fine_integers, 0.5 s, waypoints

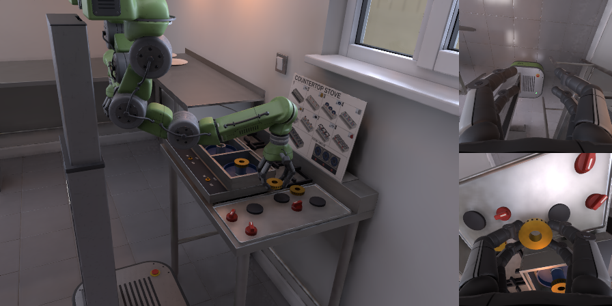R 451 -321 108, 1 -1 -100, -97 24 -1, 38, tips 19 -27 146, 18 27 146, -18 27 146, -18 -26 146. L 90 453 121, 0 0 -100, 100 6 0, 60, tips 18 38 147, 18 -38 146, -18 -38 146, -18 38 146. Base. Camera -189 -1215 728, 41 80 -43, 90 -44 5
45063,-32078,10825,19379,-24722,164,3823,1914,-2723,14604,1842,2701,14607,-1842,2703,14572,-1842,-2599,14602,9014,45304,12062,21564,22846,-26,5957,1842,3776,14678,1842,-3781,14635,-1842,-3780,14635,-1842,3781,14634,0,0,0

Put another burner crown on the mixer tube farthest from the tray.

46084,-12495,13996,19389,-24727,38,2346,1865,-1139,14104,1842,437,13829,-1842,558,13805,-1842,-418,13817,9018,45337,12080,21550,22845,-25,6003,1842,3756,14697,1842,-3851,14708,-1842,-3851,14708,-1842,3852,14707,-3,-17,-3
